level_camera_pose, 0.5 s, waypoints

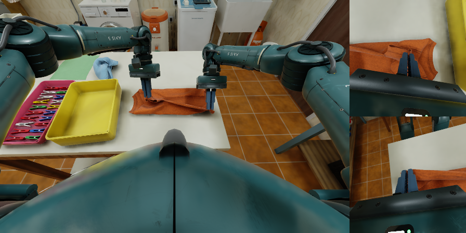R 146 419 343, 0 69 -72, -100 -2 -2, 4. L -114 398 393, 2 90 -45, -96 15 25, 4. Base. Head 0 55. Camera 1355, 0 82 57, 100 0 0
R537605336500569428400498498004 L471599348502590455404515525004 B500500500 E500500

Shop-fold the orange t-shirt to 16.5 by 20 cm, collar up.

R537605337500569428400499498044 L471600349502590456404515526044
